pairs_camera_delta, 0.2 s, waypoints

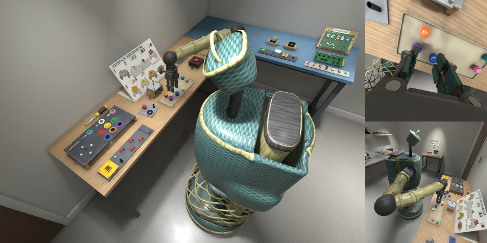R -71 -244 1309, 3 63 78, 48 -69 54, 43. Base. Camera 980, -5 -61 -79

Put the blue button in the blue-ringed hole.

position x=+24 y=-5 z=+17 rotation rx=+0.5 ry=+1.6 rz=+1.0 | base forward=+0 left=+0 turn_left=+0.0
